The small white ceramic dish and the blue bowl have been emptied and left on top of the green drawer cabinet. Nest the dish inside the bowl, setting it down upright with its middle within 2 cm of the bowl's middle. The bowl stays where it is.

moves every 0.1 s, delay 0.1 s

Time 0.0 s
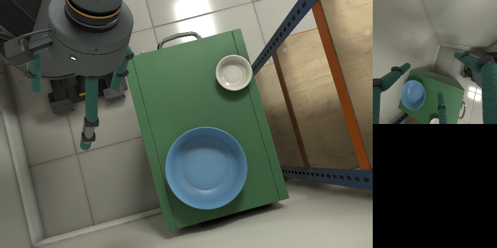C584 R460654275471585456408487536128e464535314

hold
R506504503499498498500
R516509508498494496500
R526514513497490494500
R535518518496487491500
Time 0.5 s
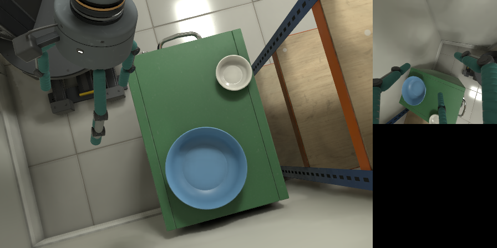C584 R466658278480585451404493528128e466538318

R539520521496486490500
R539519523496486490500
R539519523496485490500
R539518523496485490500
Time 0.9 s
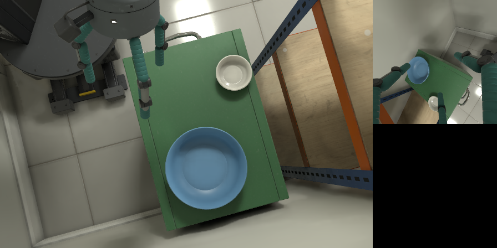C584 R483666288503582443401509507128e469548330

R539518523496485490500
R539518523496485490500
R540519522496485489500
R540520522496485489500
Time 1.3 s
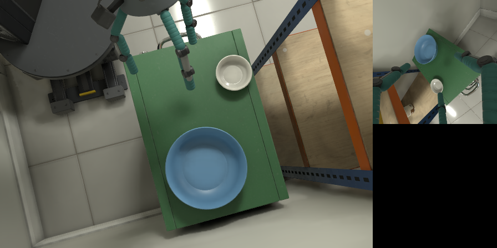C584 R500675298528576441404523484128e470560340

R539520520496485490500
R539522518496485490500
R535523514496486490500
R530523508496488491500
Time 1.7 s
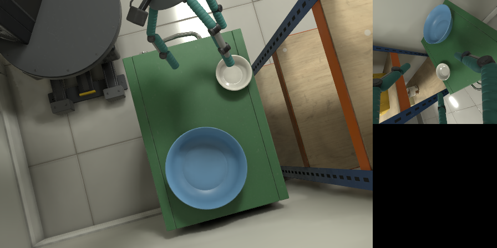C584 R516685306550567445414534463128e471577345

R523520503497490493500
R515516498498492495500
R508509496499495497500
Re495506494
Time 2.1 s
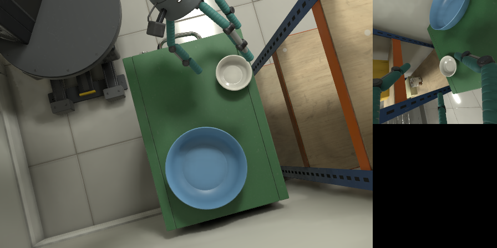C584 R524692307561561449421539452128e471589343

hold
hold
R501501499
R504508494
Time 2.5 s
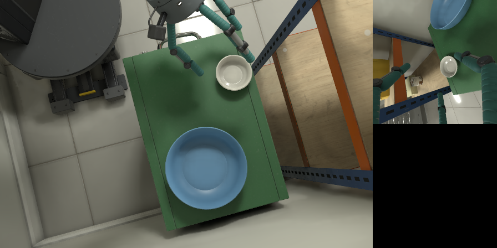C584 R524692306561561450422540452128e470589342

R508515490500501500496
R511521487
R513524487500501499490
R511522489
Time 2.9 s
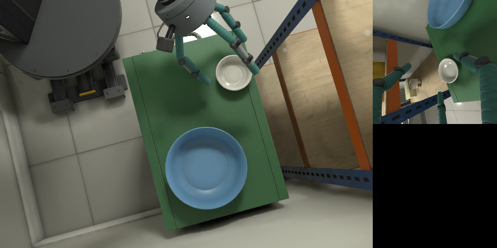C584 R529702300561560448421540453118e473598338

R509517491500500500491
R506512494
R504508497501499500467
R502504498
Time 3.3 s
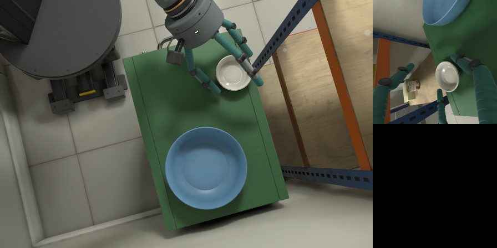C584 R532707298561560449421540453105e474604335

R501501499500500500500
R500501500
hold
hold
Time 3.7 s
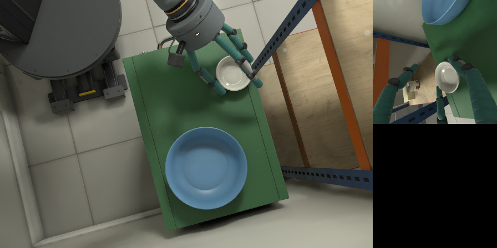C584 R532707298561560449421540453093e474605335

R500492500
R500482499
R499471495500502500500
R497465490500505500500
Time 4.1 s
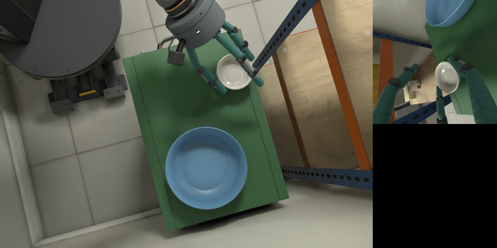C584 R531700297561560448421540454093e474597335

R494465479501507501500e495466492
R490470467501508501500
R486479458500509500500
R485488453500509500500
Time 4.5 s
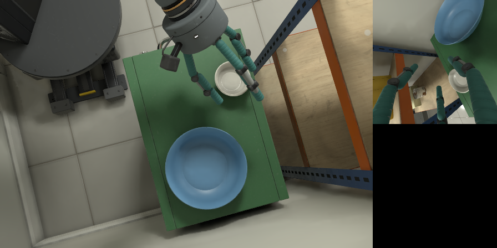C584 R527687284554562442416540464092e471585328

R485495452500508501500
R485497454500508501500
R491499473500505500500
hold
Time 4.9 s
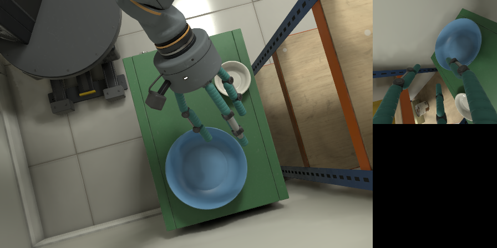C584 R522685266547563438412539473081e468583317

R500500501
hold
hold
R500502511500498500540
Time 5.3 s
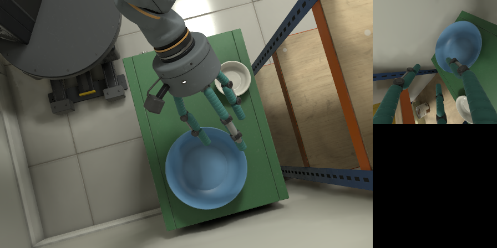C584 R522685267547562437412539473081e468583317

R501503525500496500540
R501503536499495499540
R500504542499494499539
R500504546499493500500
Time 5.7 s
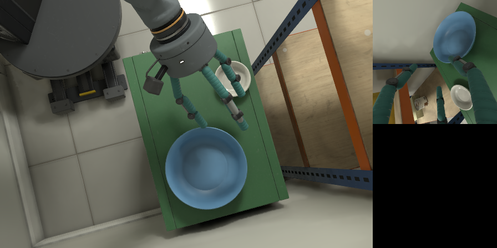C584 R522687281552561441415540466105e469584326

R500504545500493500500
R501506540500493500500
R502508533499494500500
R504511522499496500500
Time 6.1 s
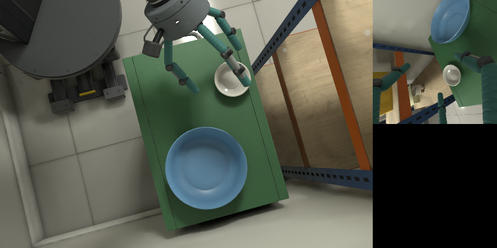C584 R522689298558561445419540457128e471586338

R505511511500497500500
R503507503
hold
hold
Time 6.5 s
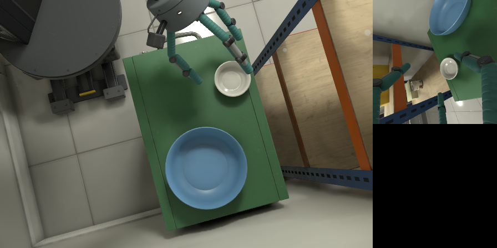C584 R523692301559560447420540455128e471589340

R504508496
R508516492500500500496e499517491
R511521489
R511523488501500500490
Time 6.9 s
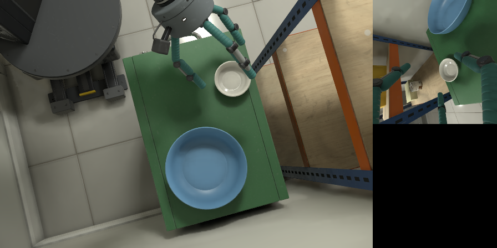C584 R527699298559560447420540455123e472596337

R511521491
R509517493500500500491
R506512495
R503507497500500500467
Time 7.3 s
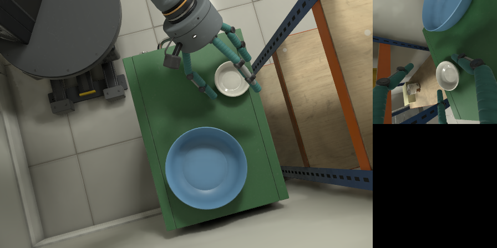C584 R530706295559561447420540456111e473604334

R502503499
R501502499
hold
hold
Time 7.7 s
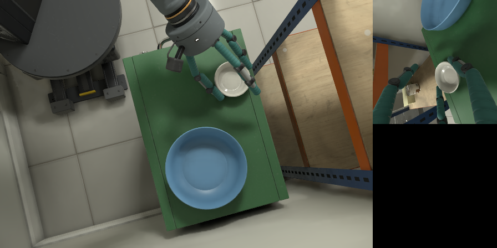C584 R531707294559561447420540456091e473605333

hold
hold
hold
R500492500
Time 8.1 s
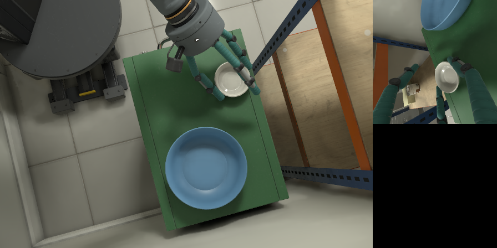C584 R531707294559561447420540456091e473605333

R499483499
R499472496500502500500
R498466493501504500500
R494465482501506500500
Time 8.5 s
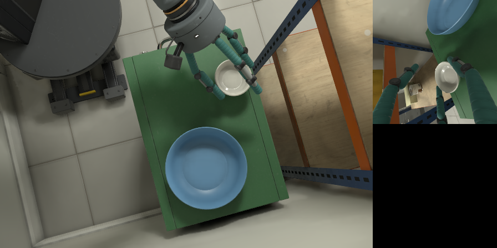C584 R530696293558561446418540458091e473594333

R491468471500507500500
R487478461500508500500
R486487456500508501500
R485494455500508501500
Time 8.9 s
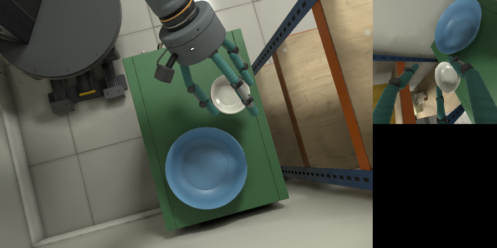C584 R524686275550562440413539469091e471584324

R485497454500508500500
R485500454501508500500
R485503455501508500500
R487505460500507501500
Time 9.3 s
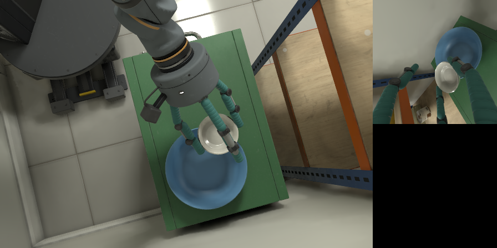C584 R518686255542563435410539480091e468584311

R489507466500506501500
R491508476
R494507484
R497503492e493507497
